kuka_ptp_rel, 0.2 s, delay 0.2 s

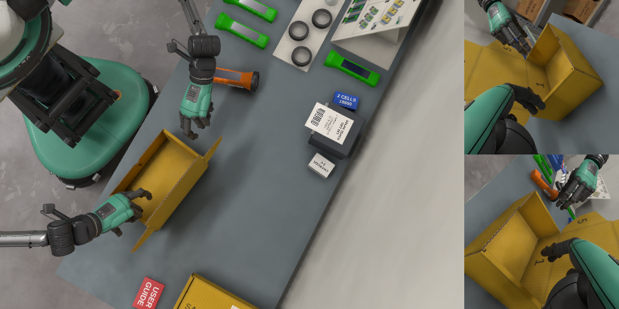R joints 82 51 -65 95 102 -61 -64, 580 -125 120, 37 8 -93, -6 100 6, 96, tips 15 -12 123, 24 106 124, 6 106 125, -10 40 67, -21 38 61. L joints 51 50 -29 105 85 -69 -56, 559 178 115, 39 -6 -92, -12 99 -12, 70, tips 15 -5 124, 23 -90 126, 6 -91 125, -10 -40 66, -21 -39 60. Torso joints 190. Base. Camera 814 -9 1339, -11 13 -99, 78 63 0

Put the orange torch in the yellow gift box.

R: GRIP(95.7)
L: PTP_REL {A1 -7.00, A2 5.12, A3 5.78, A4 0.52, A5 4.37, A6 3.34, A7 -2.18}
L: GRIP(64.8)
L: SET_thumb({thumb_x -0.4, thumb_y 5.9, thumb_z 0.0})
L: SET_ring({ring_x 0.0, ring_y -0.5, ring_z 1.0})
